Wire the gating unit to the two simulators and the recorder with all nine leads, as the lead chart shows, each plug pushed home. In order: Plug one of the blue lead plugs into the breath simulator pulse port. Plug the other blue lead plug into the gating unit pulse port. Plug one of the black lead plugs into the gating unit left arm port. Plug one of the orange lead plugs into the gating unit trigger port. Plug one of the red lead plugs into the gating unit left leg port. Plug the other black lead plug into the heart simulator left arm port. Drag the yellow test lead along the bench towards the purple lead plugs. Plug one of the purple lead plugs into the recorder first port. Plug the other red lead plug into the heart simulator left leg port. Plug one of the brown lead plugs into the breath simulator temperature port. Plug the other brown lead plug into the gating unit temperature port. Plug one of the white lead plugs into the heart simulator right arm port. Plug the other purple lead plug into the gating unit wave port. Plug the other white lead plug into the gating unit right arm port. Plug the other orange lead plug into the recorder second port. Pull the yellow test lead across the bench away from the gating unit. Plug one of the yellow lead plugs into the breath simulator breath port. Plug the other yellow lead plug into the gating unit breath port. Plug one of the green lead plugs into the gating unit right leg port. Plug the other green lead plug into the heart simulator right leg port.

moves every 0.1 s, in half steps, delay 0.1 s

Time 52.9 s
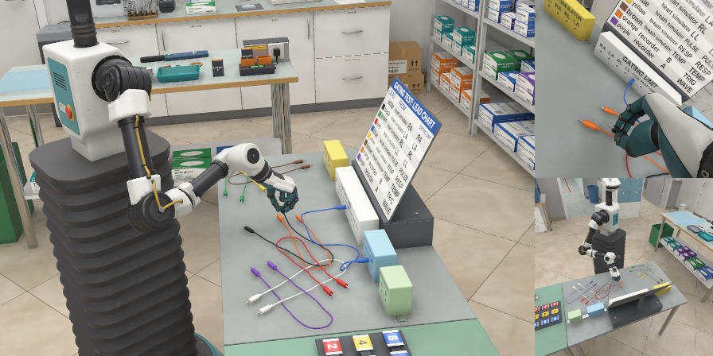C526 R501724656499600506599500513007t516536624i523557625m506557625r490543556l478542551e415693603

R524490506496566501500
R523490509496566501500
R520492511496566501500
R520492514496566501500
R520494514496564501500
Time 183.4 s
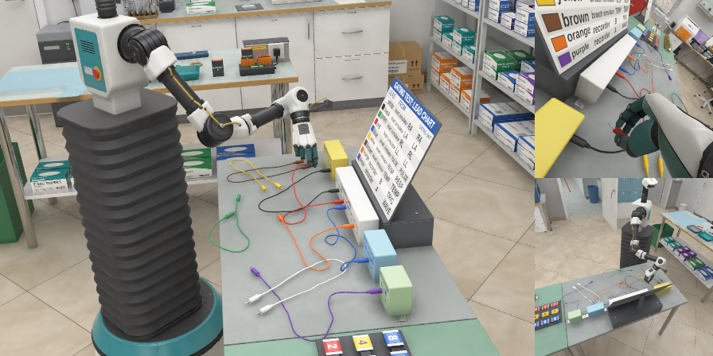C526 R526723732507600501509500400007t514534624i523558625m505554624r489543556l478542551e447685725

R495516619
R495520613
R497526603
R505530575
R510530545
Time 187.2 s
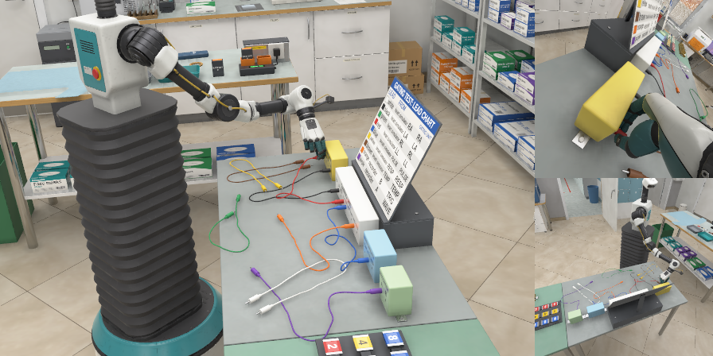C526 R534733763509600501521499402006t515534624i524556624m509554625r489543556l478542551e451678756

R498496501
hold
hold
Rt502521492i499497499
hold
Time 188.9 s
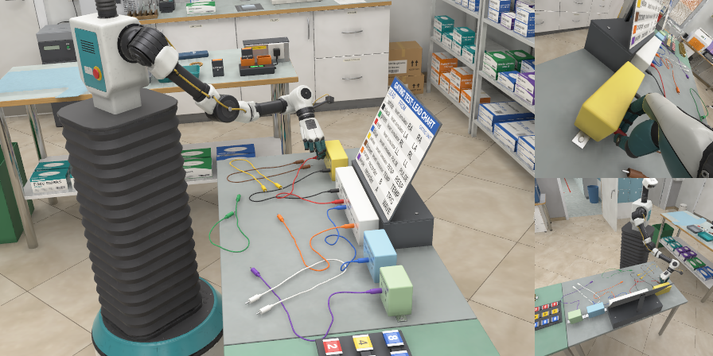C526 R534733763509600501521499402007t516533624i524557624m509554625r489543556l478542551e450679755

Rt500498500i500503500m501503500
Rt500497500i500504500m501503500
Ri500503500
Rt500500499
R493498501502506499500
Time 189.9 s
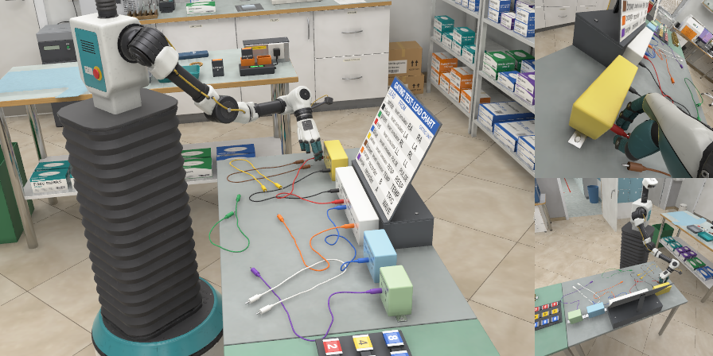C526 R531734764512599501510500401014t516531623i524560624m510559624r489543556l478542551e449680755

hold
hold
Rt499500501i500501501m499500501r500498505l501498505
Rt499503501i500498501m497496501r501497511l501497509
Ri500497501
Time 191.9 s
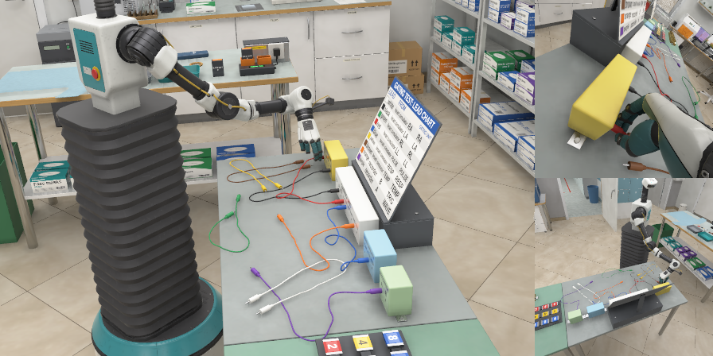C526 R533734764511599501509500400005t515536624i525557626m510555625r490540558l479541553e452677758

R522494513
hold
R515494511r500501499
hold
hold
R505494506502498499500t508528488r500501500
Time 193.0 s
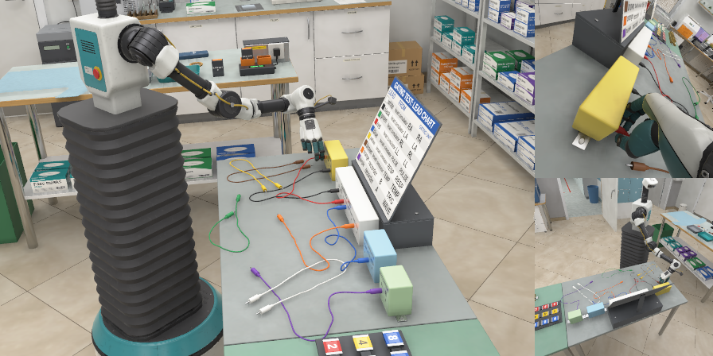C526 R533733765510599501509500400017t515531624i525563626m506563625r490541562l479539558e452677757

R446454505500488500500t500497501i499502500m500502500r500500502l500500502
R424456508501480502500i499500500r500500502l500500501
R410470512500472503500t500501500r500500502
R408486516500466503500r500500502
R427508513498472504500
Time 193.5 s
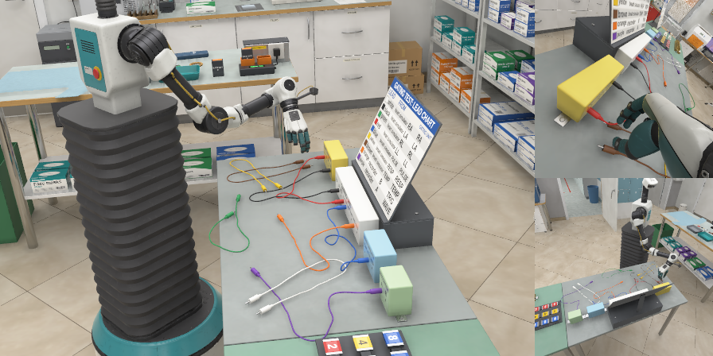C526 R516725767509600503527500404022t515529625i524565626m506565626r490541565l479539560e436690749

R453522509500484503500
R478518506
R491508502500498500500r500499500
hold
hold
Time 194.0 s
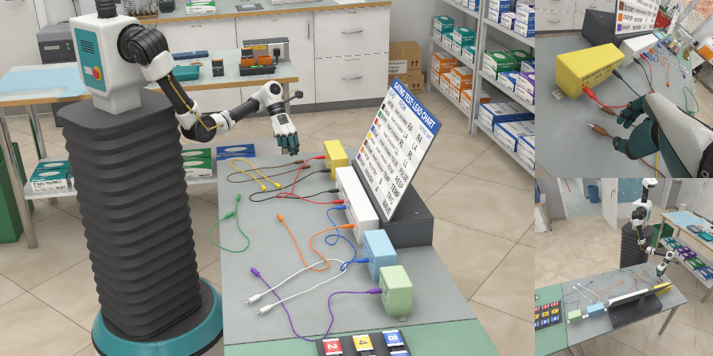C526 R509728768508600503534500406021t515529625i524565626m506565626r490540566l479539560e430693748

hold
R492496507
R494498511
R513514512
R536532508
R538540504
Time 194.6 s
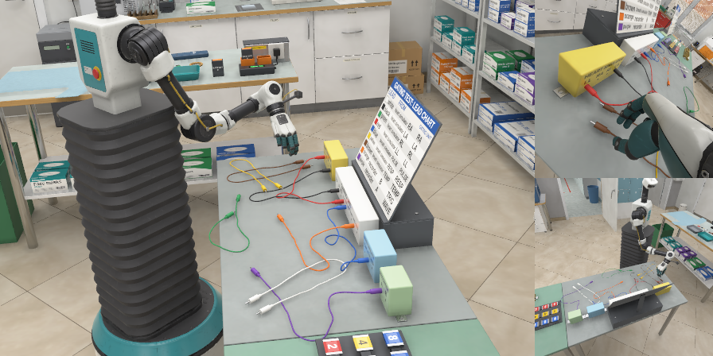C526 R511730770507600503534500406021t515529625i524565626m506565626r490540566l479539560e432692750

R527538503
R510530502
R500524500
R496512501
hold
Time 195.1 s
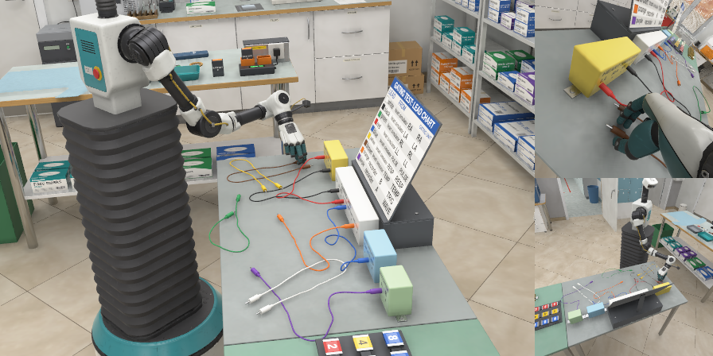C526 R516739770507600503534500406021t515529625i524565626m506565625r490540566l479539560e434690752

hold
hold
Rt500506500i500494500m500495500
hold
R497498500t500506500i500493500m500495500
Rt499505499i500493499m500495500
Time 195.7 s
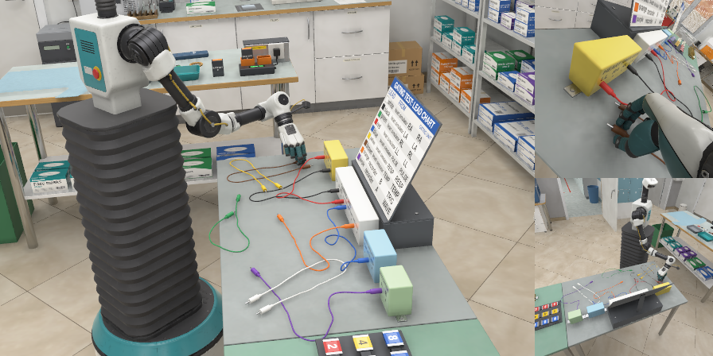C526 R516739770508600503534500406012t516534625i524560626m506561625r490540566l479539560e434690752

Rt499500499i500498499
Rt500505499i499497499m500499500
Rt502515496i499494498m500496498r500501498l500500498
Rt503523492i498490497m499493496r500500497
Rt503524490i498488495m499491495r500500497l501500497
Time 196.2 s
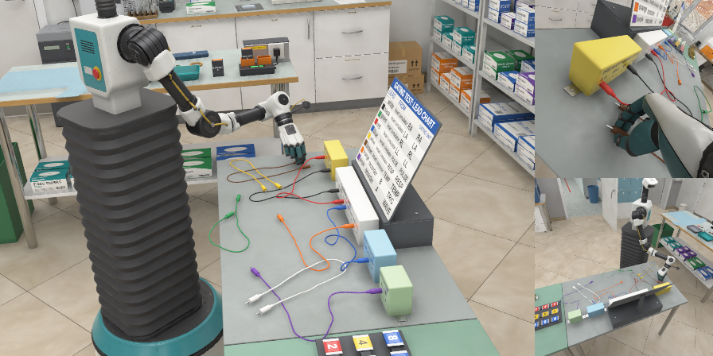C526 R516739770507600503534500406008t515535625i524558626m506559625r490540564l479539559e434691752

Ri497487495m499490495r500500497
Rr500500497l501501497
Rr500500497
hold
Rt503522491r500501497l500500498
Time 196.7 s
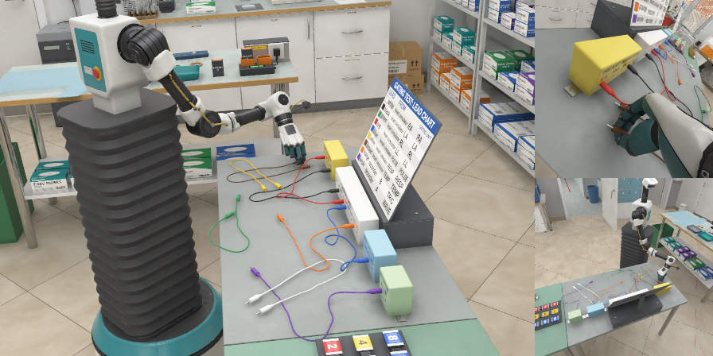C526 R516739770508600503534500406007t515536624i523558626m506559625r491540560l479540554e434691752

R499492498
R499480498
R500462494i498486495r499501498l500501498
R501448489
R505440472500500503500
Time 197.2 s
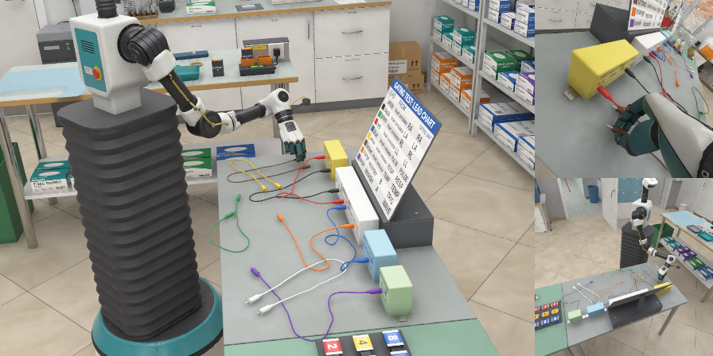C526 R516734769508600503534500406007t515536624i524557626m506559625r490541556l479541551e434691750

R512434450497500505500r500502499l500501499
R522438428495500510500
R526452411496500511500
R524470415497502508500
R516484433
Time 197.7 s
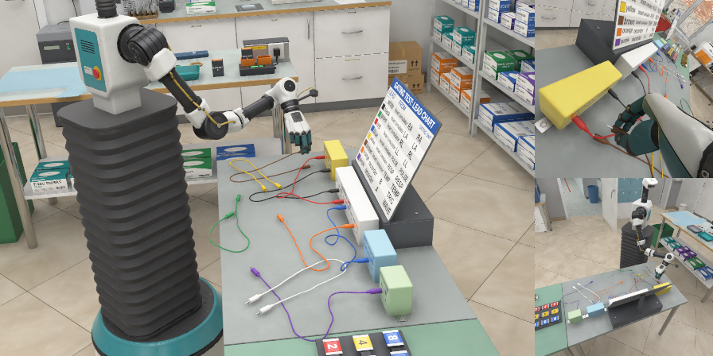C526 R521722752501600501534501406007t515536624i524557626m506559625r490543555l478542550e443688737

R509492458498500501500
hold
R497496497
hold
hold
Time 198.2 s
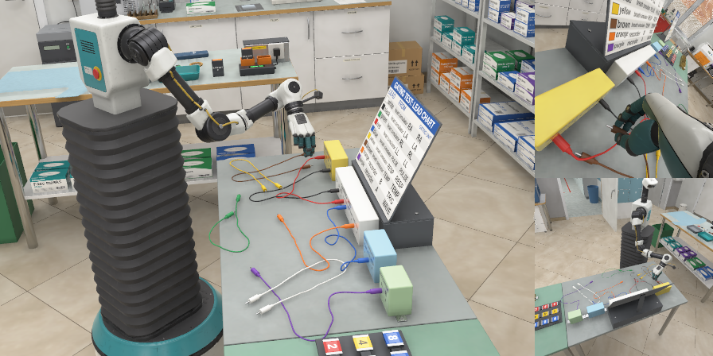C526 R522721746500600500534500406007t515536624i524557626m506559625r490543555l478542550e444688732

hold
B499499500
B498496498
B495491496
B493487495
B491484494
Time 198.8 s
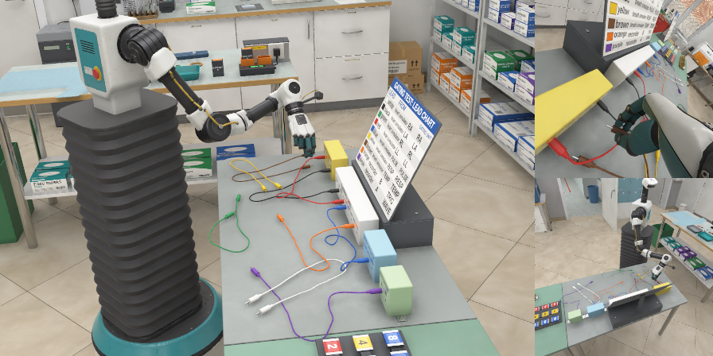C526 R523721743500600500533500406007t515536624i524557626m506559625r490543555l478542550e445688727

B488480492
B486477490
R497496500 B485474489
B483471488
B481469487
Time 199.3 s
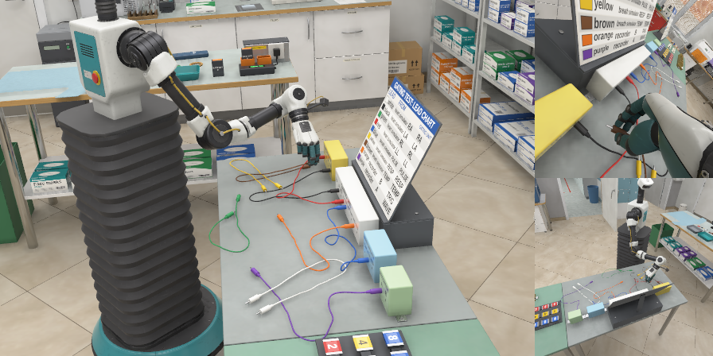C526 R526721723500600500530500404007t515536624i524557626m506559625r490543555l478542550e447687709

R497496500 B480467486
B479464485
B478463484
B477462484
B477461484
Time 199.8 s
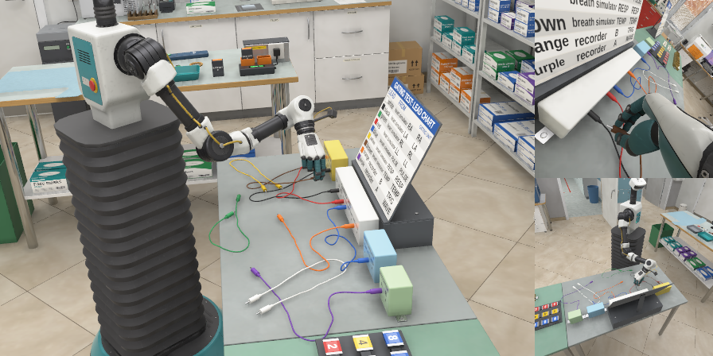C526 R529721692500600500524500403007t515536624i524557626m506559625r490543555l478542550e449688683

B477461484
Rt504522491i496486494 B477461483
B477461483
B478463484
B478464485
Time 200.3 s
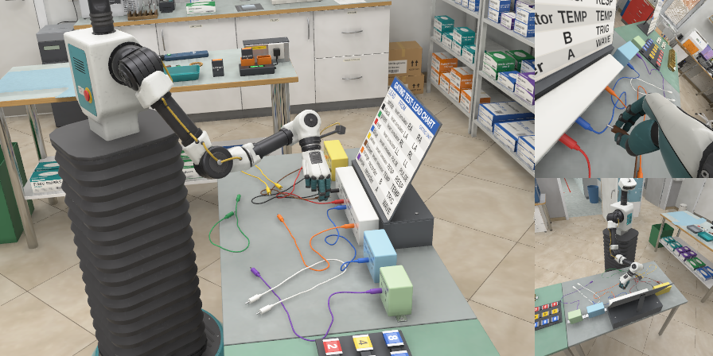C526 R530721658500600500518500402007t515536624i523557626m506558624r490543555l478542550e450688654

B479465486
B481467487
B483470487
B484473489
B486476490
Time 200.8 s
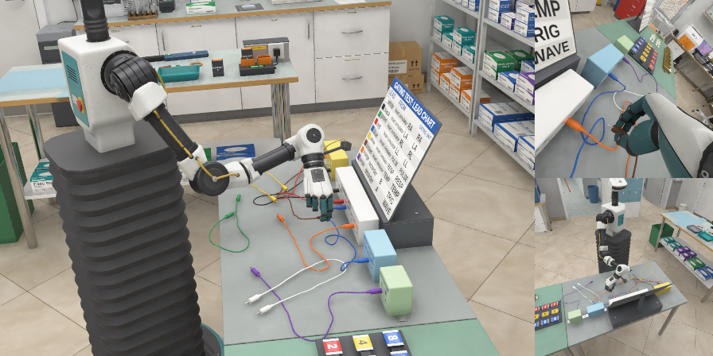C526 R529721629500600500513500401007t516536624i522557626m506558624r490543555l478542550e449688631

B488480491
B490483493
B492487495
B495490496
B497494497
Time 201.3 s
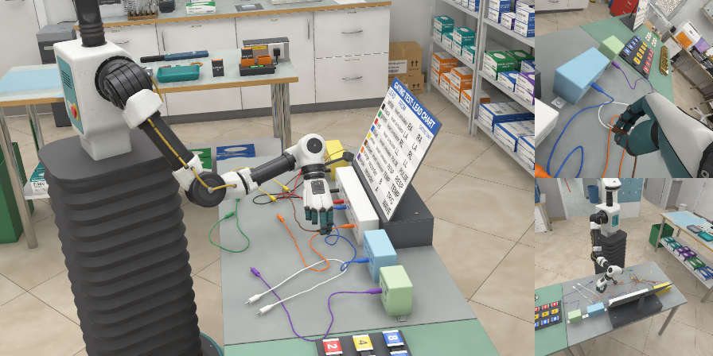C526 R527721614500600500510500401007t516536624i522558626m506558624r490543555l478542550e448688619

Rt502522491
hold
hold
hold
hold
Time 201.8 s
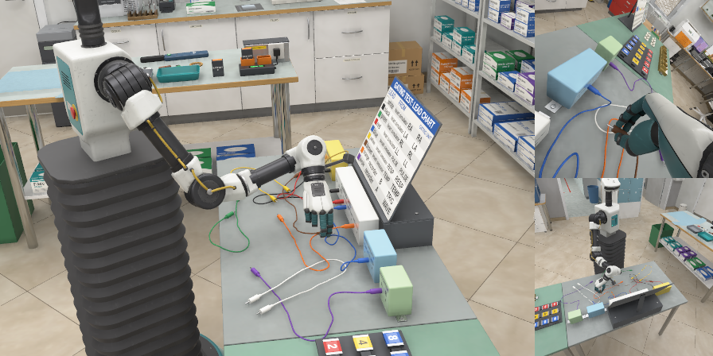C526 R527721613500600500510500400007t515536624i522557626m505558624r490543555l478542550e448688618

hold
R515502487500500497500
R534510475500500494500
R552528462501500492500
R558544460501500489500
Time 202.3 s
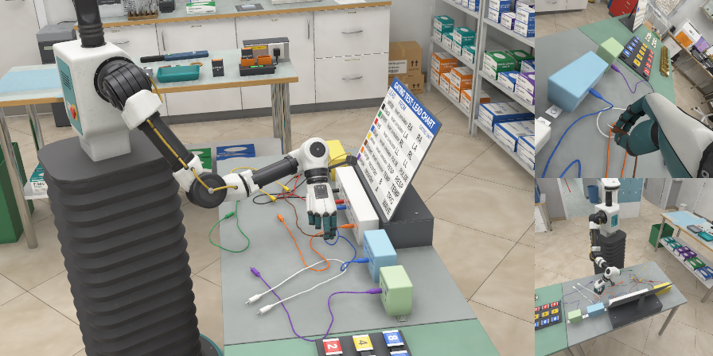C526 R532723609502600500510500400007t515536624i522557626m505558624r490543555l478542550e451685617

R549548468501500489500
R534538484
R514520495
hold
R497498500
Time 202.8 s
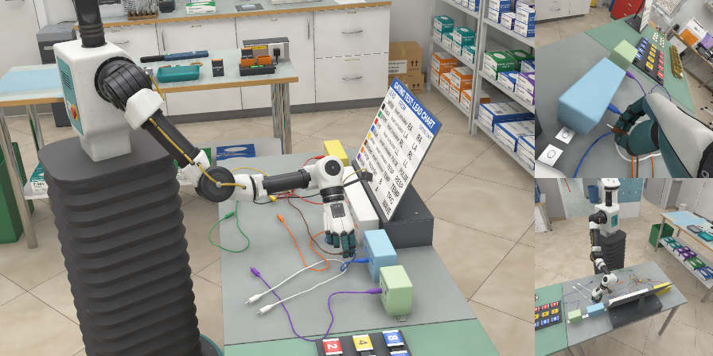C526 R542733604508600501510500400007t515536624i522557626m505558624r490543555l478542550e455683619

hold
hold
hold
Rt501522491
hold
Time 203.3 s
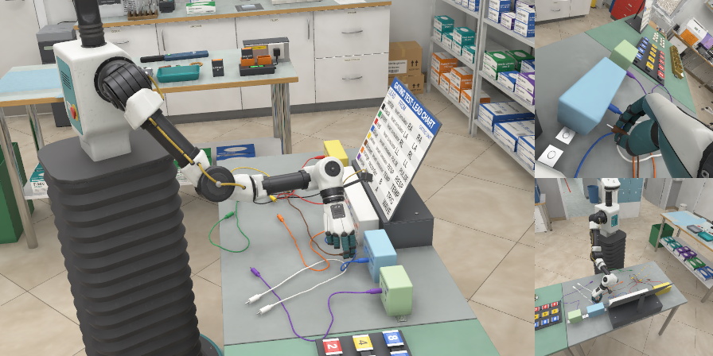C526 R542733604508600501510500400007t515536624i522557626m505558624r490543555l478542550e455683619

hold
hold
hold
hold
R498496501
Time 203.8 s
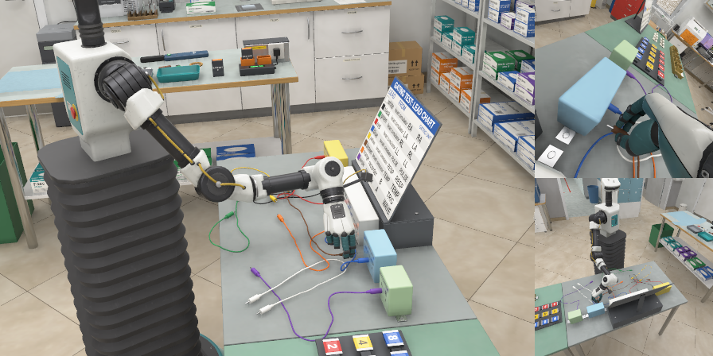C526 R542733604508600501510500400007t514536624i522557626m505558624r490543555l478542550e455683619

R503496503499502496500
R507498505501504492500
R508498503
R510496502
R510494502500500497500
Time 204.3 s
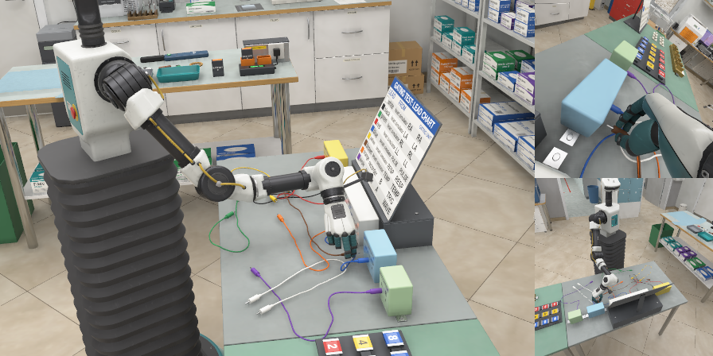C526 R544733604511599501508500400007t514536624i522557626m505558624r490543555l478542550e455683620

R510496502
R510496502
R510496502
R510494502
R508496503
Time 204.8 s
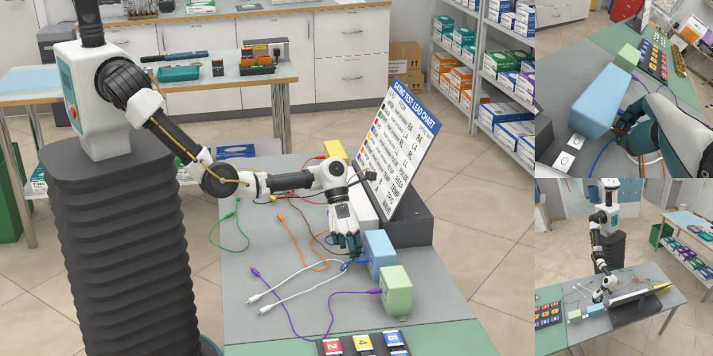C526 R547733605512599501508500400007t514536624i522557626m505558624r490543555l478542550e458681622

R508496503
R510496505
R510494505
R510494505
R507496505
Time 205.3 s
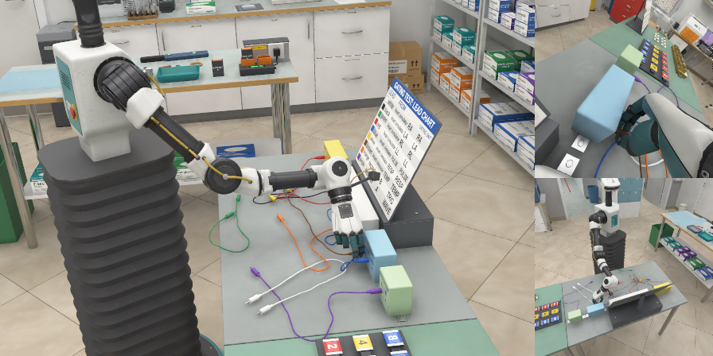C526 R549733605512599501508500400007t513536624i522557626m505558624r490543555l478542550e460679624

hold
Rt504522492i499486495m500491496
hold
hold
Rt504521492i498487495
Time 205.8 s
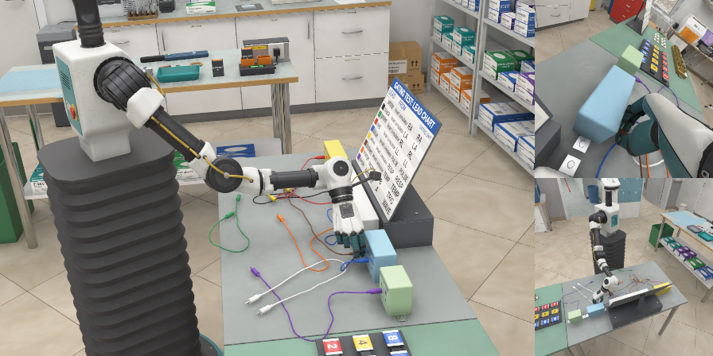C526 R549733605512599501508500400007t514536624i524557626m506558625r490543555l478542550e460679624

R504496505500500500500t502510497i499494498m500496498
R500496503t500499500i499500500m500501500
R493498504t500498500i500503500m500502500
R484502500500496500500t500496500i500504500m500504500
R482502500
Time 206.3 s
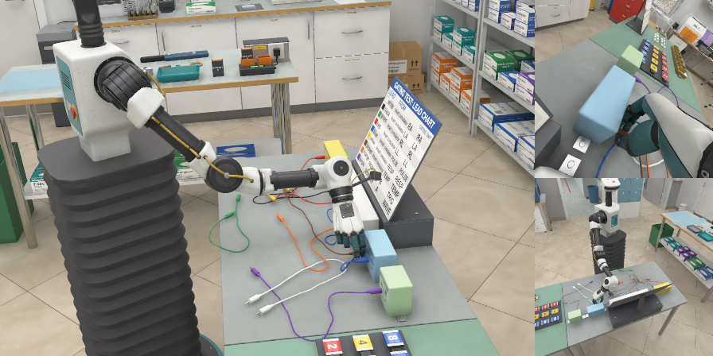C526 R549733605512599501508500400011t514533625i523559626m506560625r490543555l478542550e459680623

R483500499
R489496499t501499500i500502500m500499501r500498504l500499503
Rt501500500m500499501r500499503
Ri500501499m501500500r500498506l501498506
Rr500499504l500499503
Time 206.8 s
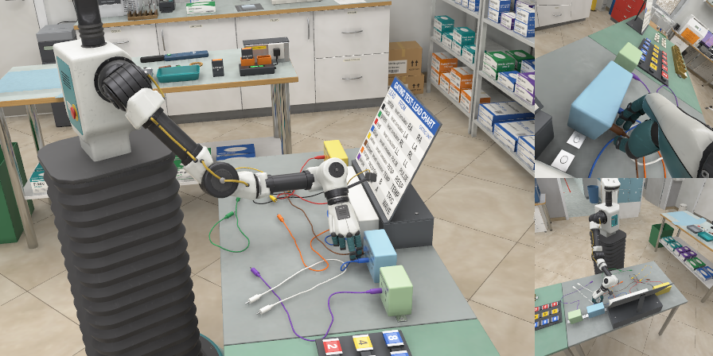C526 R546734605511599501509500400016t514531625i523563626m506562626r490542559l478541553e457681621

hold
Rt501506500i500496500m500495500r500499505l501499504
Rm500496500
Rt501506500i500496500m500495500r500500503
Rt500500499i501500500m500495500
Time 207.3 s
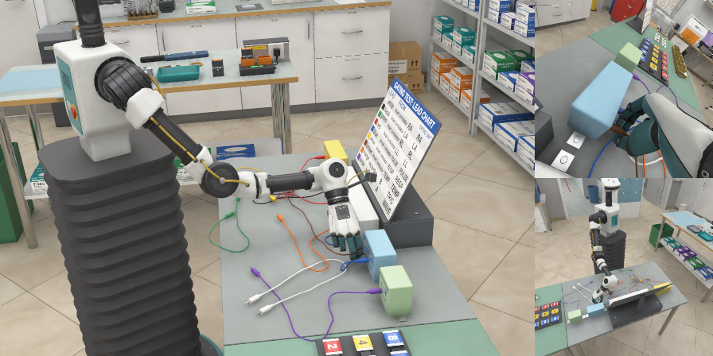C526 R546734605511599501509500400010t515534625i524560626m507558625r490540566l479539560e457681621

Rt500499499m500495500
Rt501511497i499496499m499498499r500500499l500500499
Rt503524492i498490497m499494496r500500497l500500498
Rt504533486i497486495m499489493l501500497
Rt504531486i497485494m499486492r500500497
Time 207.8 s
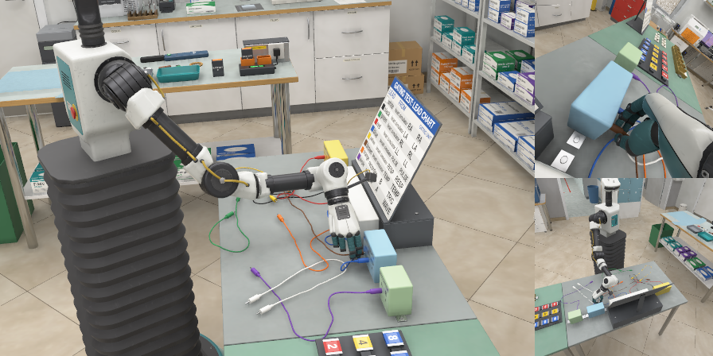C526 R546734605511599501509500400006t514537624i524559625m506557625r490540564l479539558e457681621

Rr500500497l501500497
R498496501t504531486i497484494r500500497
R501496502r500500497l500500498
R505496503r500500497l500500498
R511496506
